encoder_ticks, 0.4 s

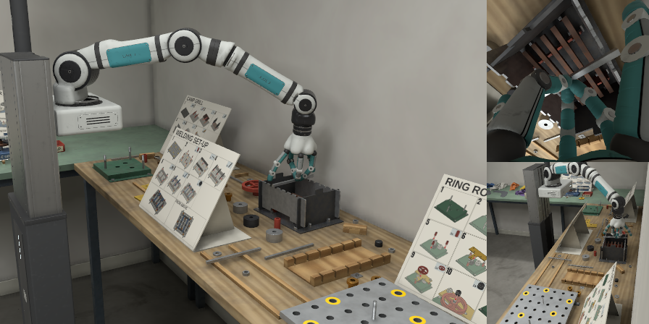R joints 34 71 49 5 63 51, 655 -375 128, 0 10 -99, 4 -99 -10, 0, tips 0 -5 143, 92 -30 144, 6 7 145, -6 7 145, -89 -29 145. Torso joints 865. Base. Camera -389 -1731 654, 50 82 -27, 85 -52 1
2435,2855,2611,2109,2765,2630,0,0,-5,143,92,-30,144,6,7,145,-6,7,145,-89,-29,145,865,0,0,2048

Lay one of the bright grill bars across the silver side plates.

2433,2853,2612,2109,2766,2626,6,0,12,131,91,-30,145,-6,-8,131,6,-8,131,-89,-29,145,865,0,0,2048
